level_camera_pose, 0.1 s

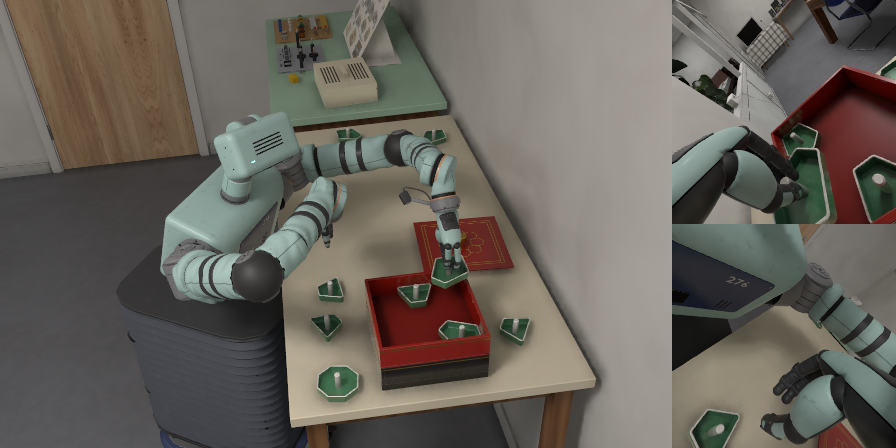R -93 956 1312, 1 100 0, -5 0 100, 22, tips 13 22 104, 18 56 105, 3 57 105. L 171 943 1176, 0 100 -1, -23 1 97, 4, tips 12 -29 104, 17 -44 105, 3 -47 105. Base. Camera 1924, -4 57 82, 100 7 0
R477739578501600500495500600022t500500500i500500500m500500500 L543736544500600499477501597004t500500500i500500500m500500500 B500500500

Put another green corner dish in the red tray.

L542739543500600497479503598000t499493498i501501499m501506497
